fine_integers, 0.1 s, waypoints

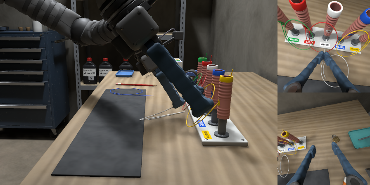R 599 -304 150, 64 -7 -76, -11 -99 0, 60. L 638 2 47, 52 -6 -85, -11 -99 0, 0. Camera 483 -712 270, 6 96 -26, 100 -6 0
59916,-30365,15039,29084,-1564,10619,5955,63769,162,4725,29920,-1658,8443,0

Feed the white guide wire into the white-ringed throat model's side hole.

59938,-30326,14998,29087,-1563,10622,5955,63768,171,4703,29927,-1719,8298,0
